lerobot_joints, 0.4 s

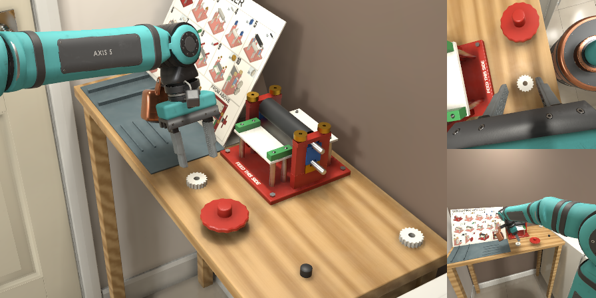R joints -10 -6 111 -21 81 -69, 574 11 61, -3 -37 -93, -99 10 -1, 56. Base. Camera -30 -902 837, 49 66 -57, 81 -59 0
{"j1.pos": -10.2, "j2.pos": -5.7, "j3.pos": 111.1, "j4.pos": -21.4, "j5.pos": 81.0, "j6.pos": -69.3, "grip.pos": 51, "forward.pos": 0.0, "left.pos": 0.0, "turn_left.pos": 0.0}

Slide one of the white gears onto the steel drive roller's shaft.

{"j1.pos": -10.6, "j2.pos": -5.6, "j3.pos": 112.0, "j4.pos": -21.4, "j5.pos": 80.7, "j6.pos": -68.4, "grip.pos": 51, "forward.pos": -0.1, "left.pos": 0.0, "turn_left.pos": 0.0}
